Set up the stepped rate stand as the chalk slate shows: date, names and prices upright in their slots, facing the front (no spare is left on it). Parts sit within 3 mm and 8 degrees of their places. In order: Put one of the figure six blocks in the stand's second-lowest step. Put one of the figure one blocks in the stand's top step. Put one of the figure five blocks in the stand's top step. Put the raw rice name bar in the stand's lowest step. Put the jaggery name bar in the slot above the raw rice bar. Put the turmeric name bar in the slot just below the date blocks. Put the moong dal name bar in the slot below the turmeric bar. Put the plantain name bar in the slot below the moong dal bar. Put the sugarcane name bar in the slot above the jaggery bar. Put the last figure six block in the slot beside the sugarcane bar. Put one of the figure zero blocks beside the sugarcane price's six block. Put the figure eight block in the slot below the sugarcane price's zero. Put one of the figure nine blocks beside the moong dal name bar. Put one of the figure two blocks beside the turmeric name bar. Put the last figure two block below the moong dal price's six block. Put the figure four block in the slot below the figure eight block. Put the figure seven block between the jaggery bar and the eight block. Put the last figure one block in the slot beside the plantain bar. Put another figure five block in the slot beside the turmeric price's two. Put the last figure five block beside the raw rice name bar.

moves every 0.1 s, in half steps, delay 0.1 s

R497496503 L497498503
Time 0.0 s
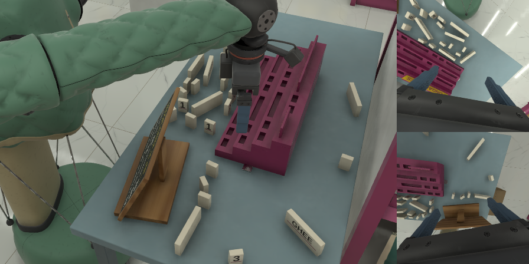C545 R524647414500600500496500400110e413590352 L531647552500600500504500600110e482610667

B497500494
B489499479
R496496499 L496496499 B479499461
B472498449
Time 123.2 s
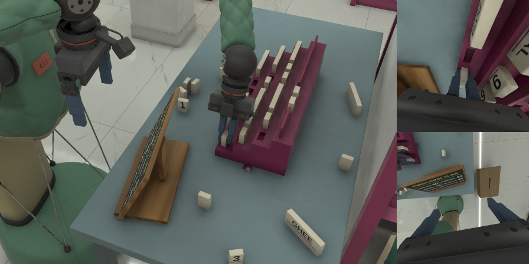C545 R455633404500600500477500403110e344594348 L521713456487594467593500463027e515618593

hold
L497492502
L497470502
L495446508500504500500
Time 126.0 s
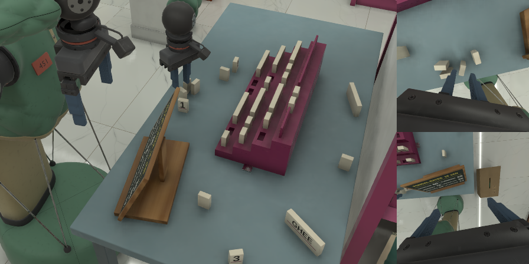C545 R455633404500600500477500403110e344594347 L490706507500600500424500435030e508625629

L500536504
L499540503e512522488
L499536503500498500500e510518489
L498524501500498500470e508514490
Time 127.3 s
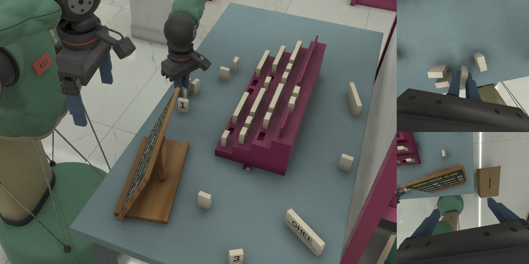C545 R456633404500600500477500403110e344594348 L491711507500600500425500434013e509627628

L555434507500462500500e484472516
L570454507500436500500e487476513
L571480506500418500500e493484504
L569496506500408500500e497492499
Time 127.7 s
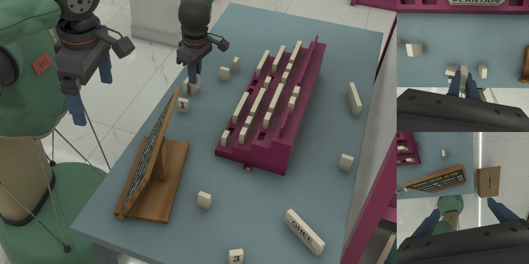C545 R455633404500600500477500403110e344594347 L504702508499600500457500410013e506622632

L567496507500406500500e498490497
L564496506501408497500e499490494
L565496508501408497500e499490491
L565498508500406500500e502492487
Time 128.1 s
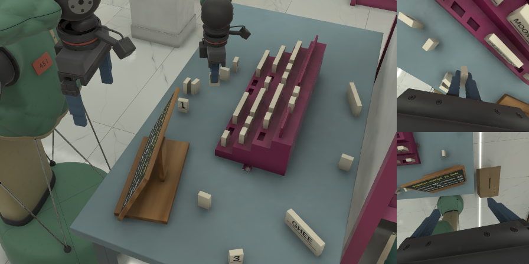C545 R455633404500600500477500403110e343594347 L518702509500600500524500403013e504619632

L562498507500408500500e503490486
L564496506500408500500e504490484
L570498507499408498500e505492481
L572502508499420498500e507498480
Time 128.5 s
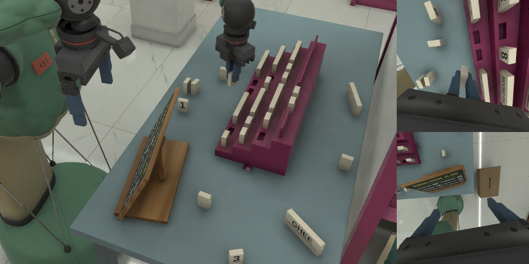C545 R456633404500600500477500403110e343594347 L532702510499600500579500438013e504616630

L568510508500440500500
L545518506500466500500
L523524503
L505518501
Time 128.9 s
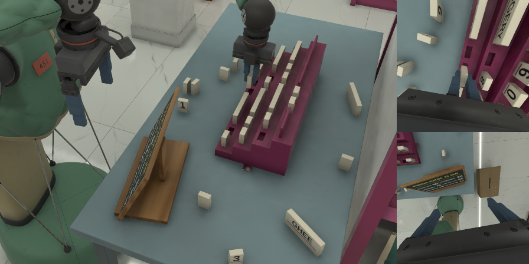C545 R456633404500600500477500403110e343594347 L542706511499600500593501463013e506618628

hold
hold
hold
hold
hold
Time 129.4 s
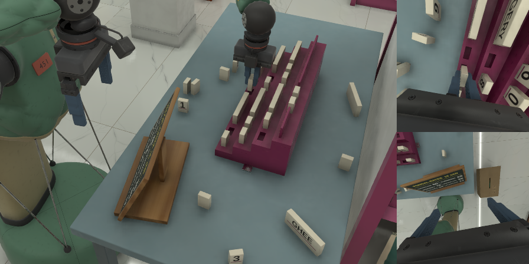C545 R455633404500600500477500403110e343594347 L542706511500600500593500463013e506618628

L498502501
L497506499
L497514499
L498522501
L499524503
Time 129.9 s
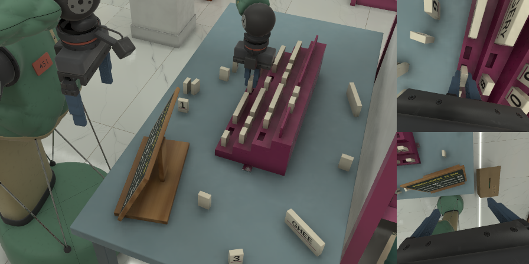C545 R455633404500600500477500403110e343594347 L542709510500600500593500463013e507620627

L499518503
L498508504
hold
L498498504500498500500
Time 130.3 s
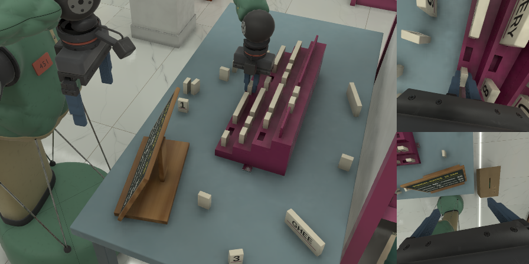C545 R456633404500600500477500403110e343594347 L542712510500600500593500463013e507621627

hold
hold
L498498501500500500514
hold
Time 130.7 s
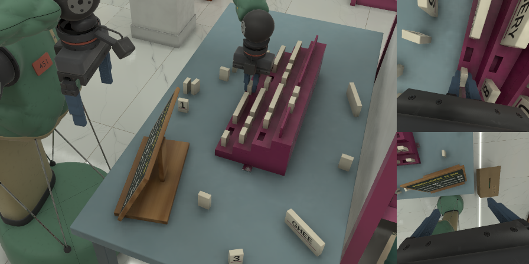C545 R455633404500600500477500403110e343594347 L542712510500600500593500464013e507621627

hold
hold
L499492503
L499470503
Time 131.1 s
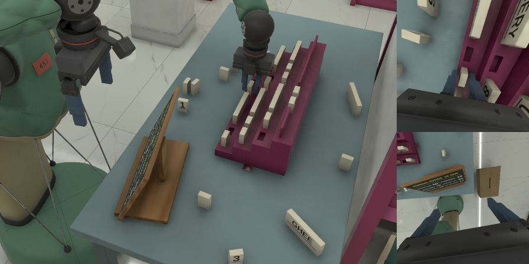C545 R456633404500600500477500403110e343594347 L542712510500600500593500463027e507621627

L496448505500506500500
L481444523500532500500e486486520
L466456541500562500503e481498542
L461472549500586500500e481512551
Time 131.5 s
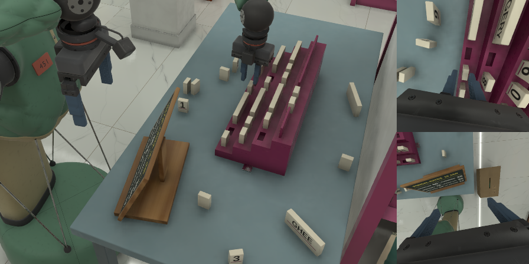C545 R455633404500600500477500403110e343594347 L539703514500600500583500444027e503618633

L464488545500596500500e488528547
L466492541500600500500e490528541
L465494539500602500500e489526539
L465492539500600500500
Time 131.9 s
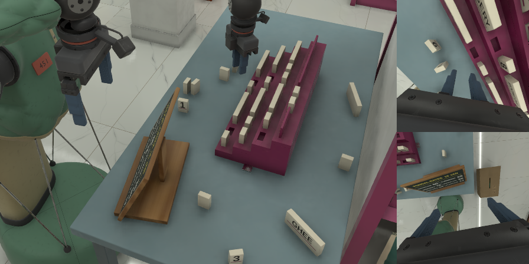C545 R456633404500600500477500403110e343594347 L532701523500600500526500404030e500622643

L466494541500600500500
L466498544500592500500
L466504541500580500500e483524538
L473516530500548500500
